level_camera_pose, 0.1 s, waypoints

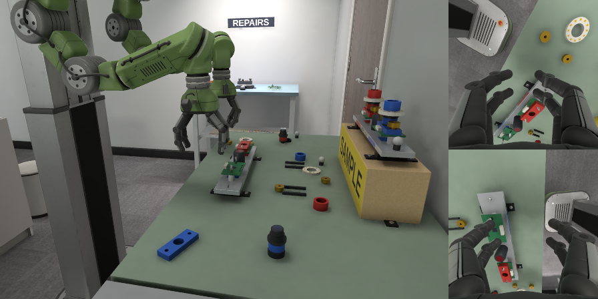R -60 250 758, 2 100 0, -96 2 28, 89, tips 19 -55 147, 18 50 147, -18 50 147, -18 -49 147. L -10 260 1034, 1 100 -5, 95 1 31, 36, tips 19 26 146, 18 -26 146, -18 -25 146, -18 26 147. Base. Camera 366, -1 33 95, 100 2 0
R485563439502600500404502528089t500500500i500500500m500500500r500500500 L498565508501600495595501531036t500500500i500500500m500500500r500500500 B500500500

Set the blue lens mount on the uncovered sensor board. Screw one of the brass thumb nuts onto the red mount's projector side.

R485562435502600499404503529077t500505500i500492500m500492500r500508500 L504566511503600495588500547036t500499500r500499499
